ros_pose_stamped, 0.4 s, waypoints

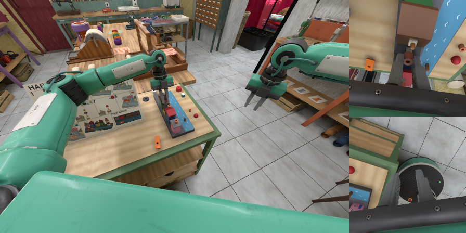R 532 -267 201, 0 2 -100, -48 -88 -1, 27. L 598 126 122, -30 -19 -93, 51 -86 1, 15. Base. Camera 131 10 552, 64 9 -76, 14 -99 0
right_pose: {position: {x: 0.5316, y: -0.2674, z: 0.2012}, orientation: {x: -0.968, y: 0.249, z: 0.004, w: 0.007}}
right_gripper: {position: 0.0269}
left_pose: {position: {x: 0.5978, y: 0.1256, z: 0.1223}, orientation: {x: 0.949, y: 0.258, z: -0.175, w: 0.053}}
left_gripper: {position: 0.0148}
base: {forward: 0.0000, left: 0.0000, turn_left: 0.000}

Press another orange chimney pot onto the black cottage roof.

right_pose: {position: {x: 0.5320, y: -0.2673, z: 0.2015}, orientation: {x: -0.968, y: 0.249, z: 0.004, w: 0.007}}
left_pose: {position: {x: 0.5968, y: 0.1251, z: 0.1267}, orientation: {x: 0.949, y: 0.258, z: -0.175, w: 0.052}}
left_gripper: {position: 0.0003}
base: {forward: 0.0001, left: 0.0000, turn_left: 0.000}
